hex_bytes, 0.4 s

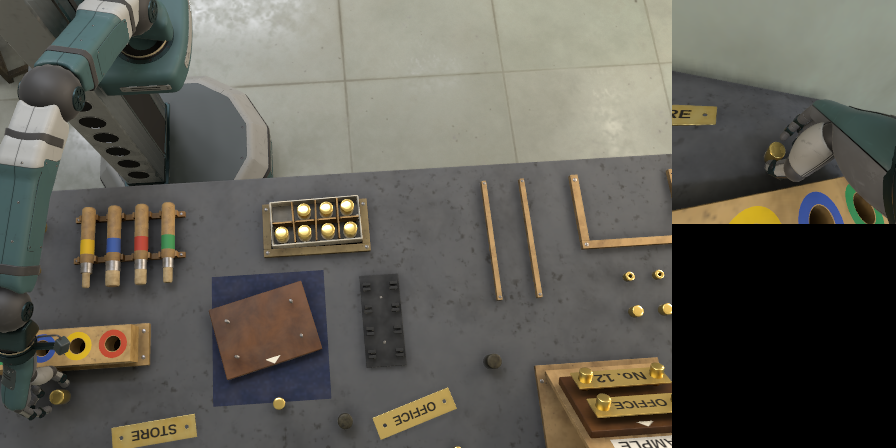R -510 1167 -5, 25 96 -14, -50 0 -87, 24, tips 15 20 124, 15 74 126, 7 44 74. Base. Camera 1207, 1 96 27, 100 -1 0

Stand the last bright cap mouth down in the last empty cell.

7FA7F88067FA7F8805C497F78218018007D9800800800800800800800
